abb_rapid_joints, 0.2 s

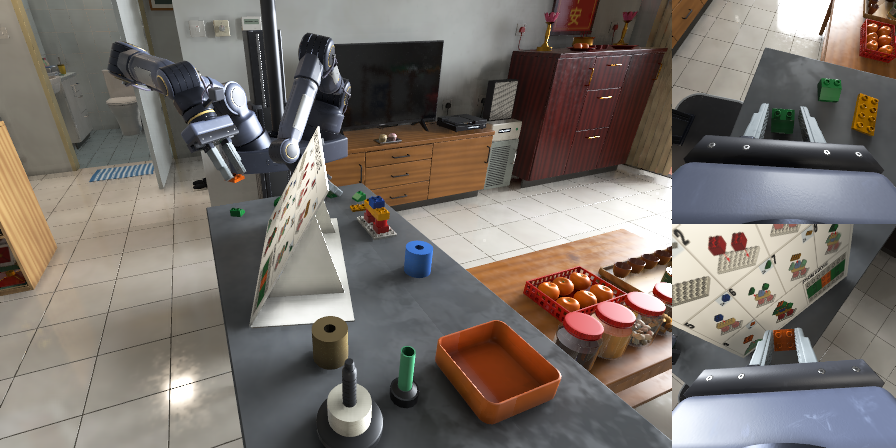R joints 50 49 67 79 127 -55 -21, 623 -287 201, 45 32 -83, 59 -81 1, 31. L joints -38 75 -4 80 140 -82 161, 416 43 20, -9 72 -69, 99 13 0, 43. Torso joints 477. Base. Camera 1443 -394 483, -81 35 -47, 40 91 -2
T_ROB_R: MoveAbsJ [49.5,49.2,67.0,79.3,126.6,-54.6,-20.7], vmax, fine, tool0;
T_ROB_R: g_MoveTo 30.6;
T_ROB_L: MoveAbsJ [-38.3,75.1,-4.5,79.8,140.0,-81.5,161.4], vmax, fine, tool0;
T_ROB_L: g_MoveTo 43.0;
Set_torso [476.7];
Set_base [0.0,0.0,0.0];

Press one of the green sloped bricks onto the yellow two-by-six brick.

T_ROB_R: g_MoveTo 0.4;
T_ROB_L: MoveAbsJ [-38.4,75.1,-4.4,79.8,140.0,-81.6,161.4], vmax, fine, tool0;
T_ROB_L: g_MoveTo 3.0;
